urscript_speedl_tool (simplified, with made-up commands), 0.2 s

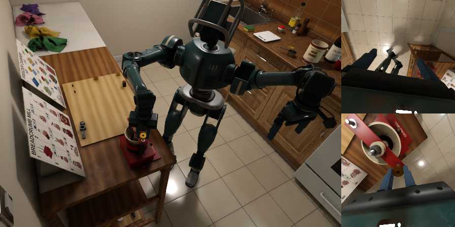R -40 761 616, 0 100 -1, 100 0 -4, 28. L 454 556 503, 0 100 0, -95 0 -32, 110. Base. Camera 989, 7 71 71, 99 -10 0

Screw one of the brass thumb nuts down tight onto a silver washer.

right: speedl(in_tool([0.003, 0.000, 0.024, 0.00, 0.00, 0.00]), a=5)
right: rq_move(255)
left: speedl(in_tool([0.000, 0.000, 0.000, 0.00, 0.00, 0.00]), a=5)
left: rq_move(0)
set_base([0.000, 0.000, 0.00])
